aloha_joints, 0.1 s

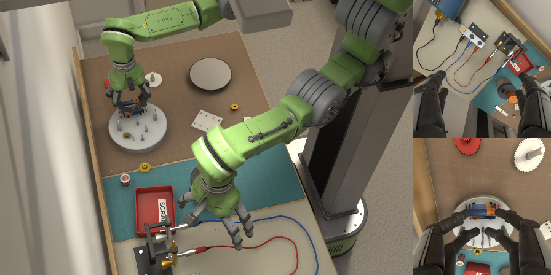R joints -11 7 46 42 147 116 -33, 556 -74 65, -1 10 -99, -99 -11 0, 44, tips 18 -29 147, 18 31 147, -18 12 142, -18 -12 142. L joints 30 -9 94 33 108 162 -156, 455 415 271, 0 0 -100, 60 -80 0, 126, tips 18 74 147, 18 -74 147, -18 -74 147, -18 74 147. Torso joints 776. Base. Camera 616 910 1347, -15 -54 -83, -97 26 1
[0.528, -0.162, 1.643, 0.571, 1.882, 2.828, -2.722, 1.00, 0.018, 0.074, 0.147, 0.018, -0.074, 0.147, -0.018, -0.074, 0.147, -0.018, 0.074, 0.147, -0.200, 0.130, 0.807, 0.731, 2.568, 2.029, -0.577, 0.35, 0.018, -0.029, 0.147, 0.018, 0.031, 0.147, -0.018, 0.012, 0.142, -0.018, -0.012, 0.142, 0.776, 0.000, 0.000, 0.000]

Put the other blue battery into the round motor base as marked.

[0.528, -0.162, 1.643, 0.571, 1.882, 2.828, -2.723, 1.00, 0.018, 0.074, 0.147, 0.018, -0.074, 0.147, -0.018, -0.074, 0.147, -0.018, 0.074, 0.147, -0.199, 0.130, 0.801, 0.733, 2.572, 2.021, -0.573, 0.23, 0.018, -0.016, 0.143, 0.018, 0.012, 0.142, -0.018, 0.012, 0.142, -0.018, -0.012, 0.142, 0.776, 0.000, 0.000, 0.000]
